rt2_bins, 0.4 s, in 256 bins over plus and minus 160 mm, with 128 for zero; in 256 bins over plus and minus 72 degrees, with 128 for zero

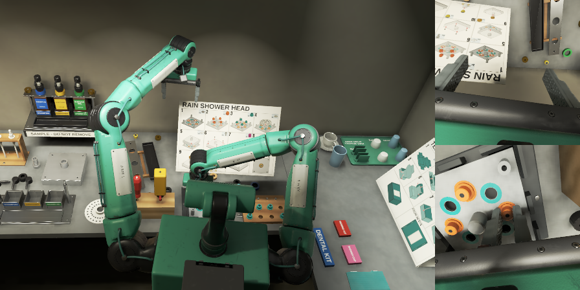R 416 65 36, 1 0 -100, 0 100 0, 16. L 642 163 351, 0 0 -100, 0 100 0, 110. Base. Camera -611 53 1306, 73 -3 -69, 5 -99 9

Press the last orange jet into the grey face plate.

0 128 129 137 128 128 128 182 128 128 128 128 128 128 0 128 128 128
